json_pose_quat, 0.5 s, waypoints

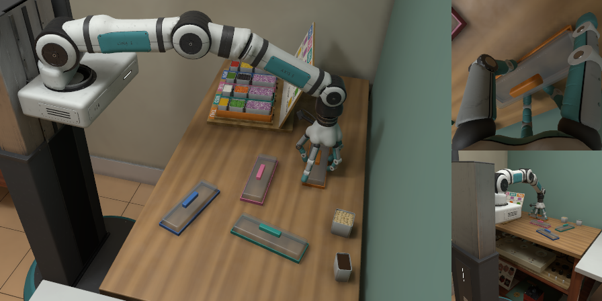R 775 170 26, 0 0 -100, 100 5 0, 64, tips 0 -39 146, 104 -34 137, 23 33 146, -22 33 147, -103 -33 138. Base. Camera 810 -951 954, -22 74 -64, 95 30 2
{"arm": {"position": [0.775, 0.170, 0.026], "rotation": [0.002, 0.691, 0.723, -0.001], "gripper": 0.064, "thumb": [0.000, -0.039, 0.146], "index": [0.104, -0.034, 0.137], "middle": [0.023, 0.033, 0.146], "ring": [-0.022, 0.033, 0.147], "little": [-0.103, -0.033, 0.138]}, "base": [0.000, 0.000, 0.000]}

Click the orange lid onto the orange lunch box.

{"arm": {"position": [0.725, 0.168, 0.085], "rotation": [-0.007, 0.754, 0.657, -0.001], "gripper": 0.049, "thumb": [0.000, -0.025, 0.141], "index": [0.098, -0.031, 0.141], "middle": [0.016, 0.021, 0.142], "ring": [-0.015, 0.020, 0.142], "little": [-0.100, -0.032, 0.140]}, "base": [0.000, -0.001, 0.000]}
